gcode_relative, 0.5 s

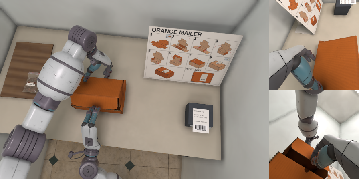R 694 20 1014, 95 -4 -30, 30 -1 95, 0, tips 21 50 153, 30 65 153, 6 62 154. L 868 48 998, -46 33 -83, -51 66 55, 98, tips 21 3 153, 35 -111 156, 6 -119 154. Base. Camera 533 -183 1895, 31 4 -95, 12 -99 0

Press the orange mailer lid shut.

T1 G91 G1 X25.6 Y-0.1 Z-5.7 A0.6 B12.4 C0.0 S0.3
T1 M100 (thumb) 0.3 5.1 -1.6
T1 M100 (index) 0.2 -2.9 -0.8
T1 M100 (middle) 0.7 -0.5 0.6
T2 G91 G1 X-0.4 Y0.0 Z-6.2 A0.0 B0.0 C0.0 S105.6
T2 M100 (index) -8.3 -21.3 -4.9
